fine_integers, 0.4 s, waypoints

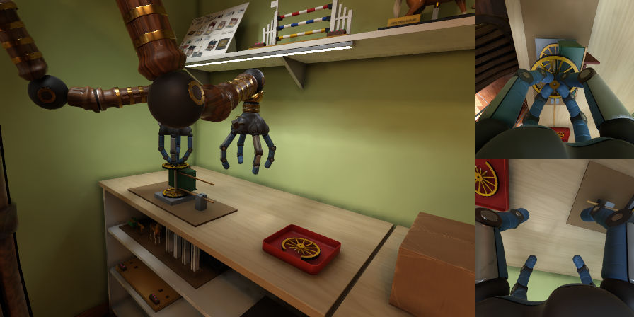R 555 -388 996, 0 0 -100, 75 66 0, 131, tips 0 -75 179, 76 1 179, 0 76 179, -75 0 179. L 581 -58 962, 0 1 -100, 89 47 0, 15, tips 0 16 176, 17 0 177, 0 -19 177, -18 1 177. Base. Camera -271 -699 1185, 90 38 -19, 40 -92 5
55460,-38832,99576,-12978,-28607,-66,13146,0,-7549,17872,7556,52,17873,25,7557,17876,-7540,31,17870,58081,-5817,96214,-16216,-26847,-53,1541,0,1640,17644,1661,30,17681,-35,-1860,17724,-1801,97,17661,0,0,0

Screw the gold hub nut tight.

55519,-38812,99590,-12981,-28558,-35,13229,0,-7568,17871,7593,52,17874,20,7649,17862,-7533,39,17871,58065,-5828,96220,-21642,-22709,-18,110,0,31,16640,-1020,-181,15959,7,973,15903,1004,-171,15858,12,0,6
